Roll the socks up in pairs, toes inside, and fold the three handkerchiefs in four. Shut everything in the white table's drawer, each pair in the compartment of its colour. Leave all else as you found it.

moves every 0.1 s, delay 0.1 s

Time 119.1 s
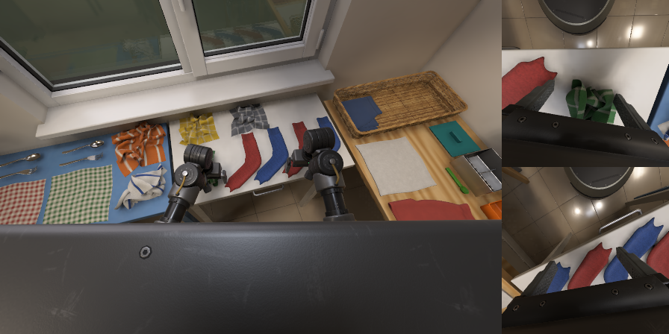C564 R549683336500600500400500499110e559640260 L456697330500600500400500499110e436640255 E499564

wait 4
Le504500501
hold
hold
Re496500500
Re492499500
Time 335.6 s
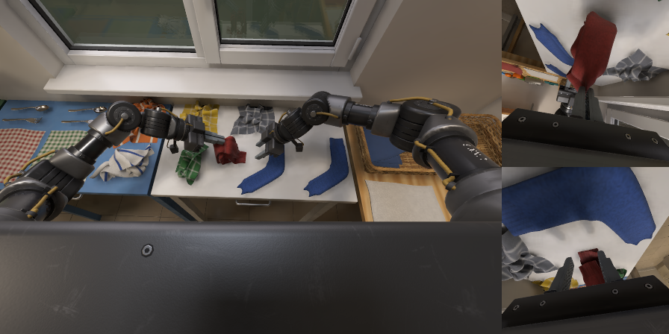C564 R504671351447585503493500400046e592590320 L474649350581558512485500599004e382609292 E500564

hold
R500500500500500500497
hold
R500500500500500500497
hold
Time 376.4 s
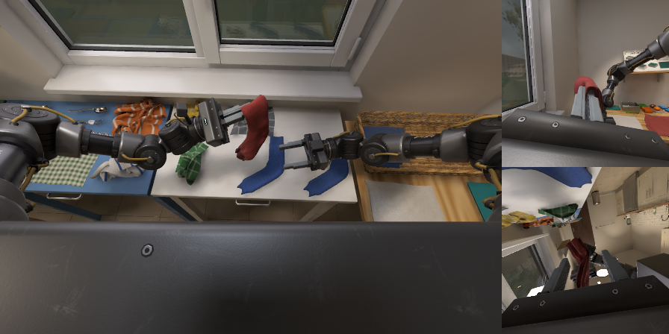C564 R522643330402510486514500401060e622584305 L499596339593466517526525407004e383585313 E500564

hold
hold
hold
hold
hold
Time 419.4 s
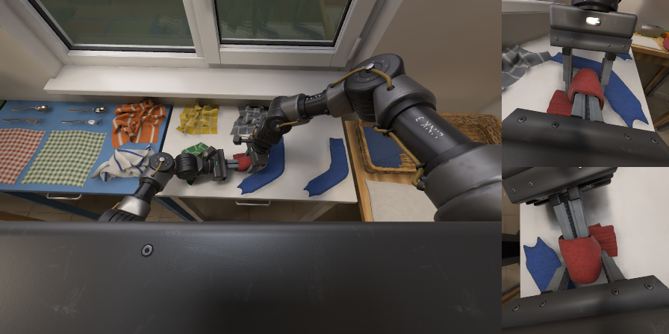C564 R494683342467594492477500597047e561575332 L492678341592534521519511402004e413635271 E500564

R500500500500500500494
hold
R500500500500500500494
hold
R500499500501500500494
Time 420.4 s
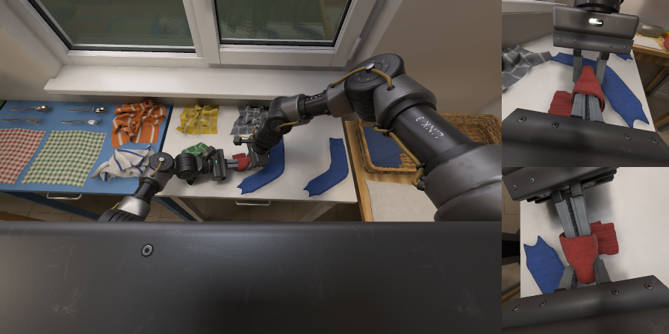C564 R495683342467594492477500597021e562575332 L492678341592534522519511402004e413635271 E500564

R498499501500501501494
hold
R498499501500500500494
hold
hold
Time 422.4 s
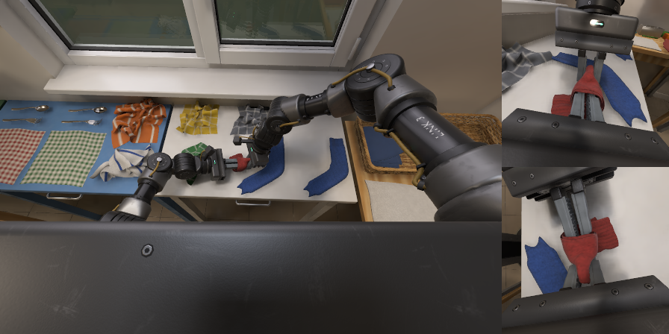C564 R494682341466594492477500597014e562575332 L491677341592534522519511402006e414635270 E500564

L493498497
L491497497
hold
L495499498
hold
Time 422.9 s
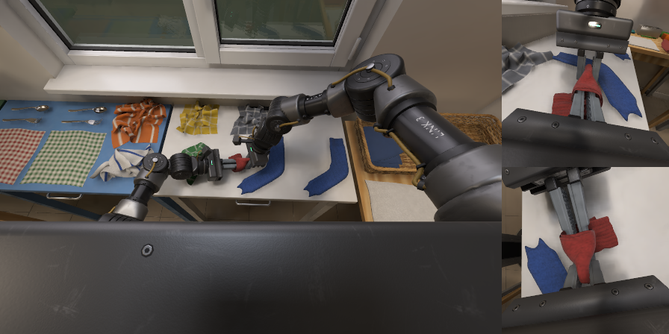C564 R494682342466594492477500597014e562575332 L488676340592534522519511402007e413635268 E500564

hold
L496499498
L493498498
L491497498
L491497498e498500498
L492497498e500501497
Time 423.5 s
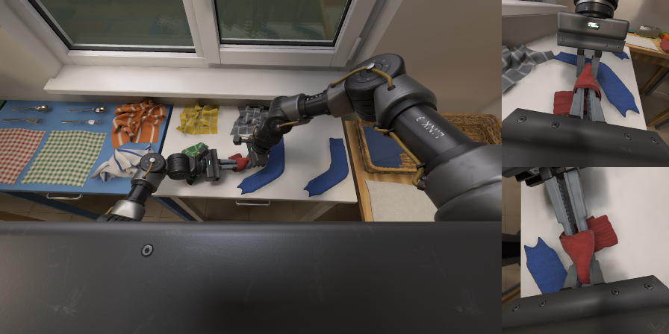C564 R494682342466594492477500597013e562575332 L486675340592534521519511402008e411635268 E500564

L494497498e499501497
L493497498e498501498
L492497498e499500497
L490496498e499500497
L490496497e498500497
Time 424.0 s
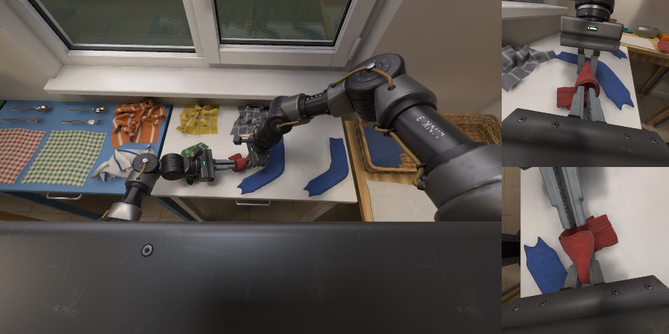C564 R494682342466594492477500597013e562575332 L482674339592534521519511402008e410636266 E500564

L490496498e498501497
L491496498e499501498
L494498499e500500499
L498499499
hold
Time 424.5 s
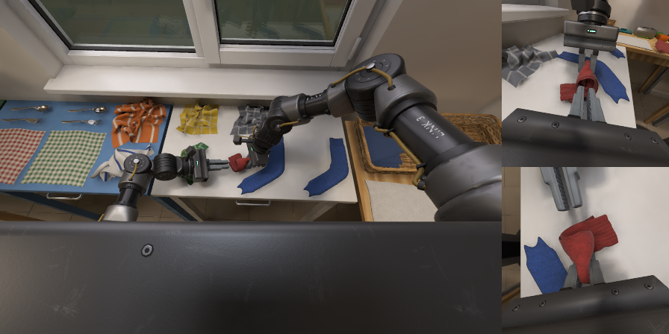C564 R494682342466594492477500597013e562575332 L477672338592534521519511402008e410636264 E500564

hold
R501495500501500498500 L498497500504502502500
R501488500501500497500 L496494499508503504500
R501482500501500496500 L494491499512505506500e487497497
R502479500501500496500 L493490498515506507505e481496497
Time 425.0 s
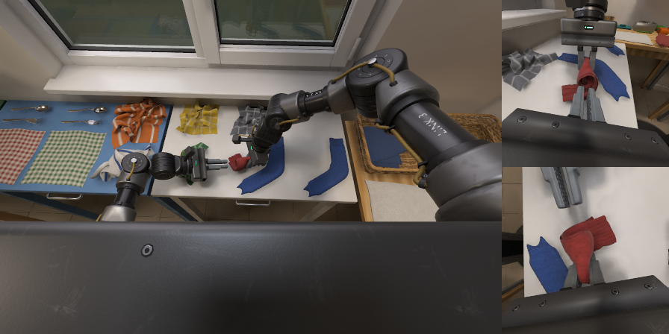C564 R495679342469595493477500597013e561573332 L476670337591536521515519403008e409636264 E500564

R503479500501500495500 L492488499516506507500e482495496
R503480501501501495500 L493488499516506507504
R502481501501502495500 L493488499516506506500
R503483500500504495500 L493487499516507505505
R503484501500506495500 L493486499516508505500
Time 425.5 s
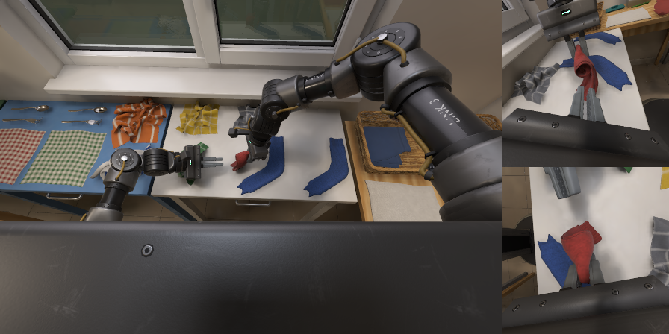C564 R496669342476597495478500598013e560563335 L472665337589541522502545411008e401633262 E500564

R504485501500507495500 L494486500516508504503
R504485502501507496500 L494485500516508504500e484493502
R505485501501507496500 L494485500516508504500e479490503
R506485502501507495500 L494485499516508504500e481490503
R506486502500508495500 L494485499516508504503
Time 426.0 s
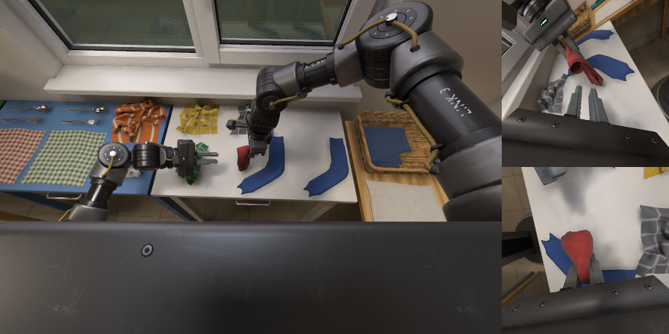C564 R499660343485599499491500600013e559556336 L468656336588541521484571431014e393630263 E500564

R506488503501508495500 L494485499516508504500
R506489503501508496500 L494486499516508504500
R507490502501507496500 L495488500516508504500
R508491503500508495500 L495488500516508504503
R508494503500509496500 L496490500516508504500
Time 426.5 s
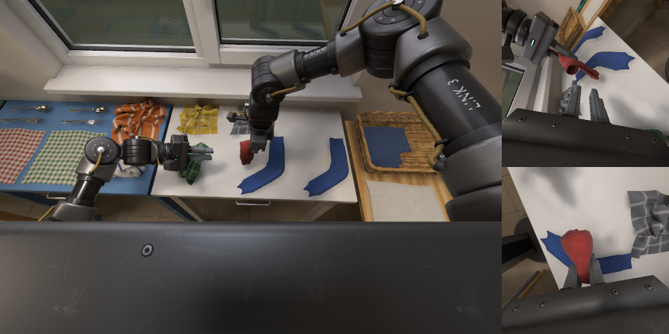C564 R502654344493600502505499600013e557550336 L465649336588542521469586459020e386626264 E500564

R508496503500510498500 L496491500516508504500
R511497503501513501500 L496492500516508504500
R514497504501516505500 L496492500516508504503
R517497505501517506500 L496493500516508504500
R520498506501517506500 L497493500516507503500
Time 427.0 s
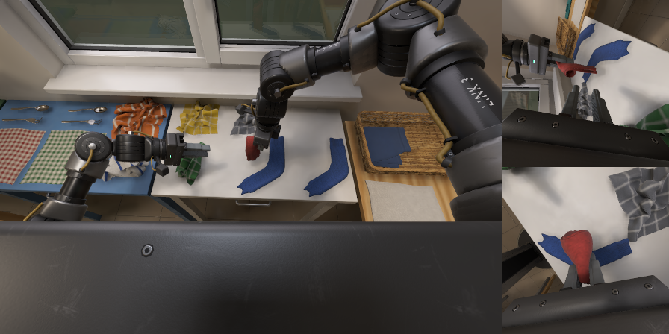C564 R508652346492600504529498596013e563550336 L463644336588542521459591491023e382623265 E500564

R523498506501518506500 L496493500516507503500
R525498507500518507500 L496494500516508503503
R527498508500518507500 L496494500517508504500
R528498508501518506500 L497495500517507504500
R528498508501518506500 L498495500516507503500
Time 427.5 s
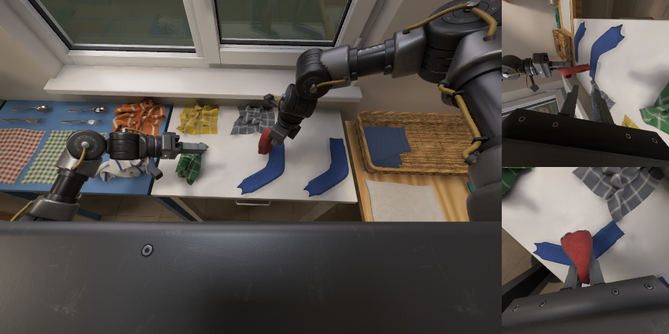C564 R521651350483598509558503581013e583552334 L461641336588542521454585525026e379621265 E500564

R528499508501517506500e535500489 L497495500516508503503
R528499509501517506500e535502487 L496496500516508504500
R526499509501518506500e534504486 L497497500516507504500
R525499508500518507500 L498498500516507503500
R524500507499517508500 L498499499515508503503
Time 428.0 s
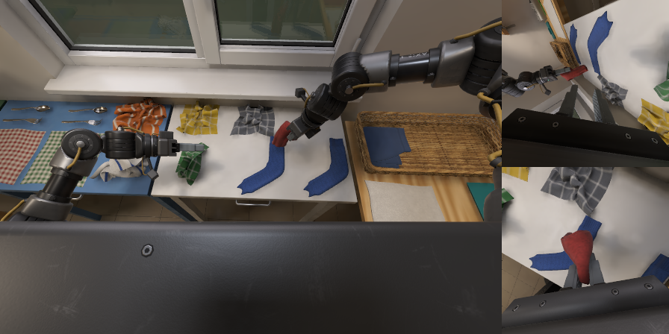C564 R534651354477596517578508561013e602554327 L459639337589541521454572552029e376619265 E500564

R525500508498516509500 L497498500516508504500
R525501507497516509500 L498499500516507504500
R526501508497516509500 L498499500516507504500
R527501508497516510500 L498499500516507503503
R527502508497516510500 L498498500516507503500
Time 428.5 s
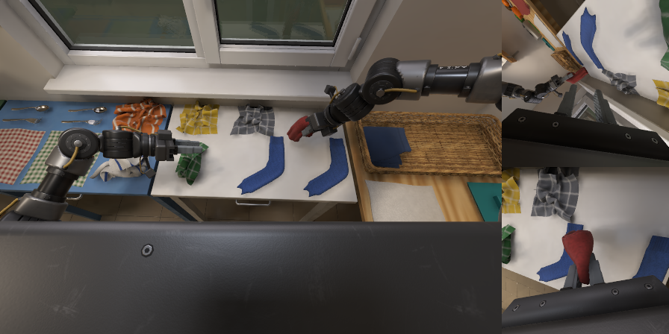C564 R547651358468592521591523535013e618557318 L458639336589541521459550577032e374617266 E500564

R526503508497516509500 L498499499515507504500
R524504508497516509500 L498499500516507504500
R523504508497516510500 L498499500516507504503
R521504508498516510500 L498499500516507504500
R518504507498515510500 L499499500515508504500
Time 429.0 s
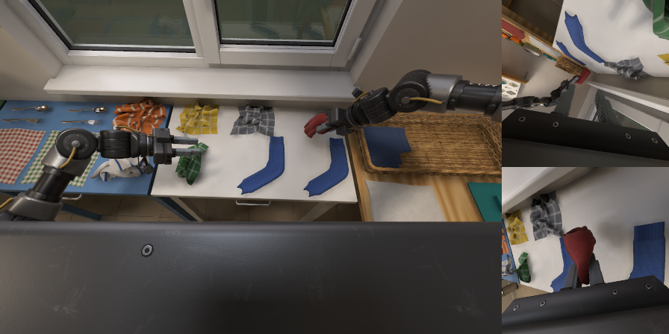C564 R562652363458586528590543503013e630562307 L457638336589541521469519593038e372615265 E500564

R514505507497515509500 L499499500515508504500
R510506508497516509500e506507491 L499500500516507503500
R506507508497515511500 L499500500515507503500
R503509506497514512500 L499500500514506503500
R502513505497513513500 L500499500514506504500
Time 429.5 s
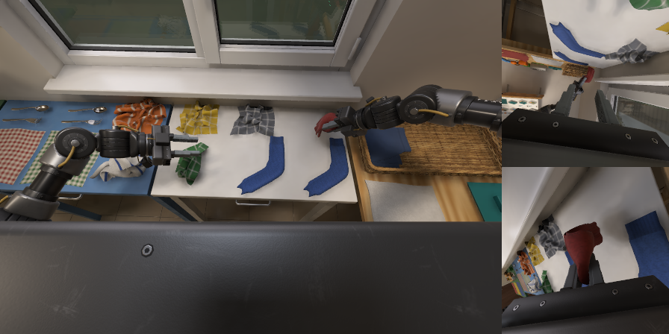C564 R568655367452581535580556479013e634566301 L456638336589541521481492598038e370613266 E500564

R500516506497513513500 L501500499514506504500
R500518506497512513500 L501500500514506503500e501501500
R498519507498511512500 L500500500513506503500
R493520509500507509500 L499500500514507503500
R486521512502502506500 L499500500516508504500
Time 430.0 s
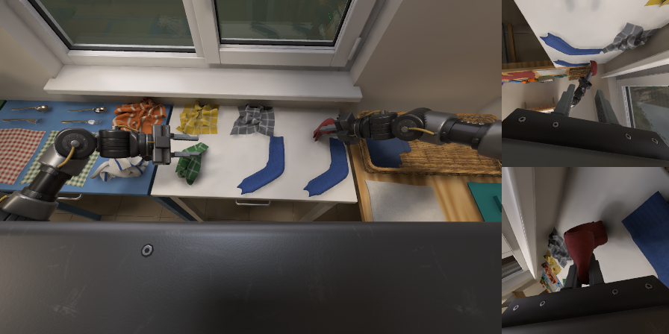C564 R567665371443570543556572459013e633577297 L456638336589541521495464593038e369613266 E500564

R482521514502500503500 L500500500516507504500
R479519515502501502500 L500500500516507504500
R479517515502501502500 L500501500516507504500
R480516514 L500500500516507503500
R484512511501500501505 L500499500513506503500
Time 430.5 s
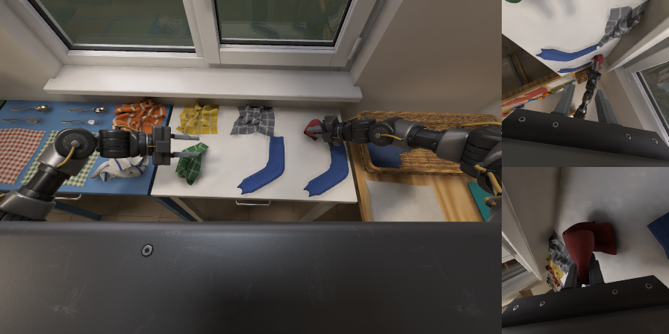C564 R559675377440565546552576461013e623588302 L457638336589541521509440580038e368612266 E500564

R489507508 L500500500509504502500
R495503504
L500500499501501500500
hold
hold
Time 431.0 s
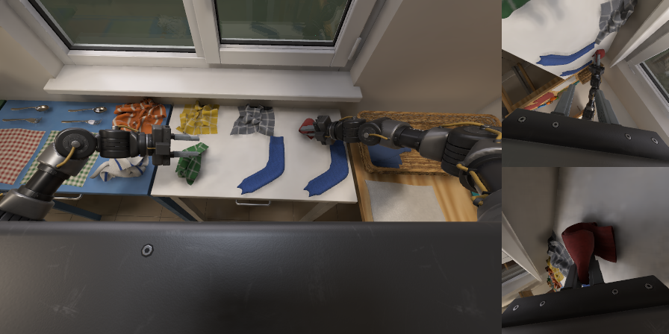C564 R553678381439564546552576462012e617592305 L457638337589541521516430570038e368611266 E500564

R500500500
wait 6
R498498501500500500518
R496496503500500500535
R496492503
R498490501500500500517
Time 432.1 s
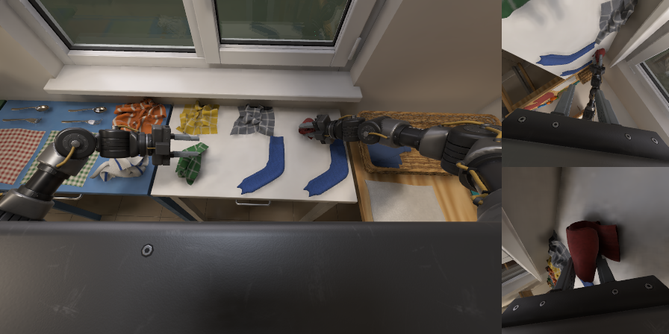C564 R552677382439564546552576462041e616592306 L456638337589541521516430570038e368611267 E500564

R503490498
R506490496500500500504
R507491494
R508492494
R508492494
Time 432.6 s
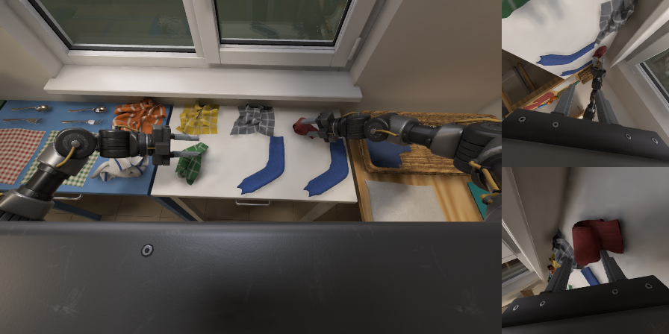C564 R554672381439565546552576462055e620588304 L456638337589541521516430570038e368611267 E500564

R508492494
R507492494e509491497
R507492494
R508491495
R508492494
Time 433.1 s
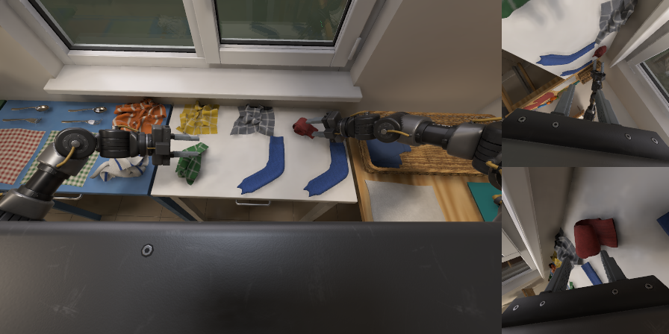C564 R558668377439565546552576462055e626584302 L456638336589541521516430570038e368611266 E500564

R507492494
R507493494
R506494496
R504496497
R502497499
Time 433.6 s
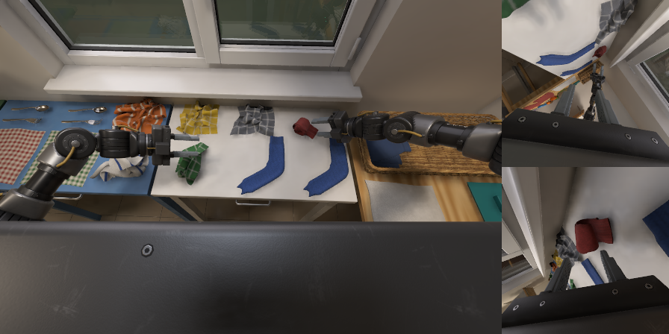C564 R562664375439565546552576462055e630581299 L456638337589541521516430570038e368611267 E500564

hold
R500500500
hold
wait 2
R502499499498504501500
R504498499495508503500
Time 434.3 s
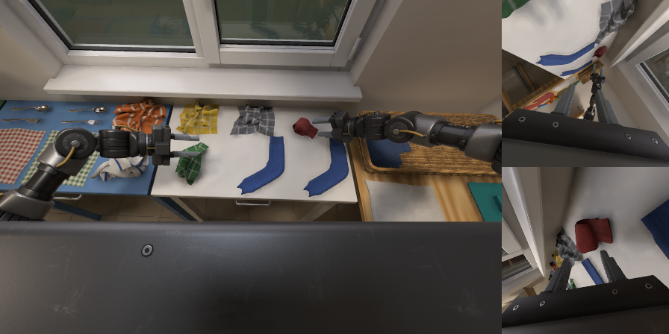C564 R563664374439565546552576462055e631581298 L456638337589541521516430570038e368611267 E500564

R506497499493512504500
R507498498492514504500
R508498498492515504500
R508498498492515504500
R507498498492515504500
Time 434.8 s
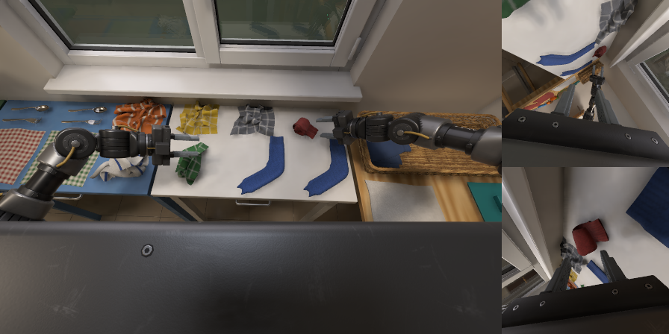C564 R566663374445567551537573443055e633581295 L456638337589541521516430570038e368611267 E500564

R507499498492515504500
R508500498491515504500
R507500498491515504497
R507500498492515504500
R507499498492515504500
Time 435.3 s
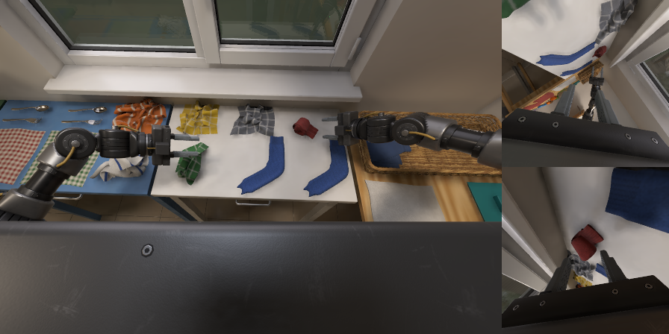C564 R570662373455571554513565425055e635580293 L456638337589541521516430570038e368611267 E500564

R507500498492515505500e501496501
R508500498492515504500e501496501
R507500498491515504500
R507501497491515504500
R507500498492515504500
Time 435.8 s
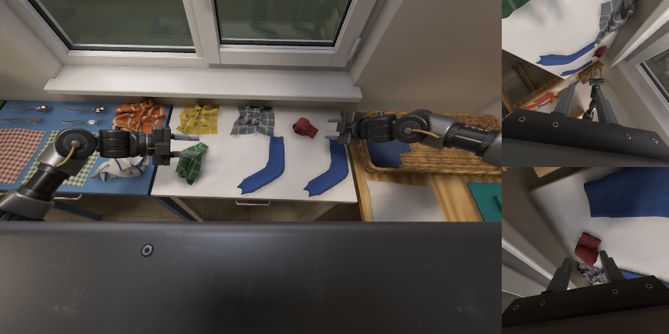C564 R574662371464576554485552416052e636579292 L456638337589541521516430570038e368611266 E500564

R507501498492515504500
R507501498492515505500
R507501498492515505497
R507501498493516504500
R507501499495516504500
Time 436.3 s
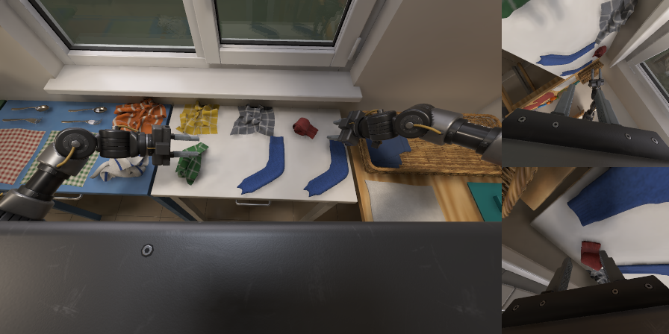C564 R577663370472581551457537418052e636579293 L456638336589541521516430570038e368611266 E500564

R507502498496516504500
R508502498496517504500
R508503499496517505500e499500501
R508504498496516505500
R508504499496516504500
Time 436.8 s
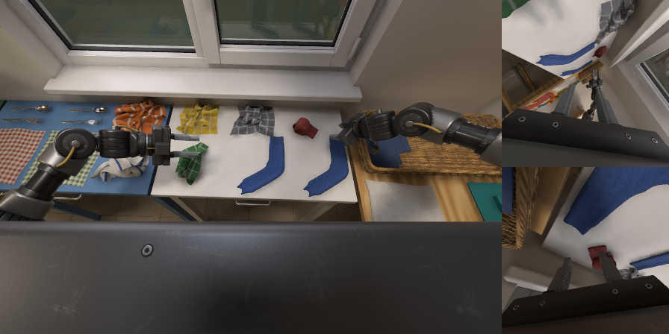C564 R581664369481584551431526432049e635580293 L456638337589541521516430570038e368611267 E500564

R508505498495517504497
R507507498495517504500
R507507498496517504500
R507507499496517504500
R507508498496516505500
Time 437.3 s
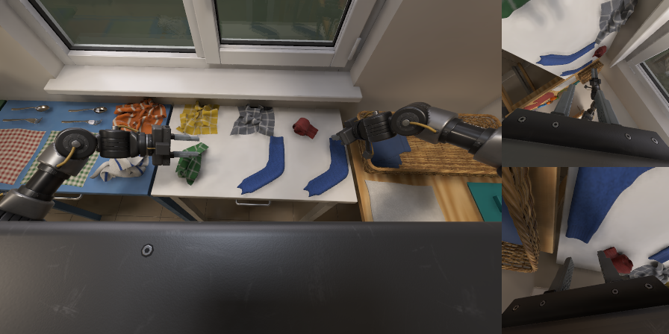C564 R586667369490587549412515456046e634582293 L456638337589541521516430570038e368611266 E500564

R505509498496516505500
R504509498496517504500
R503509499496517504500
R503512499496516504500
R502518501497514503500e490508507
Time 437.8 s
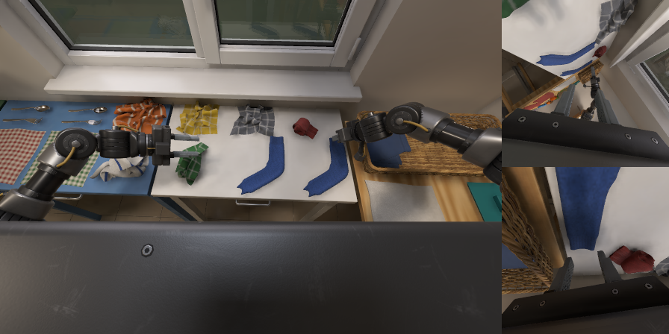C564 R588672368497590544401505484046e631586294 L456638337589541521516430570038e368611266 E500564

R501522502497511503500
R501519503498507502500
R501514502499505501500
R500507501
R500502500500500500497
